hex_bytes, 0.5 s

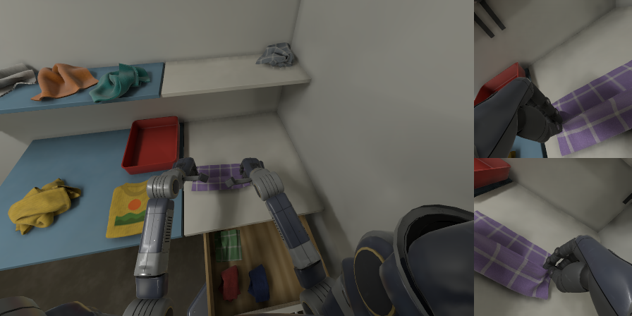R 29 620 390, -15 97 18, -9 -19 98, 0, tips 16 55 119, 26 56 126, 3 52 125, -13 48 121, -27 50 109. L -168 616 392, 14 97 20, 9 19 -98, 0, tips 11 -30 126, 20 -38 121, 4 -41 120, -13 -46 122, -28 -49 109. Base. Head -10 52. Camera 1440, 0 79 61, 100 0 0

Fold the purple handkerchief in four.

7E08D38DF7657EB820FFF8008008008008008008008008008008008008008008007E37128D688D801864FFF800800800800800800800800800800800800800800800800800800800800
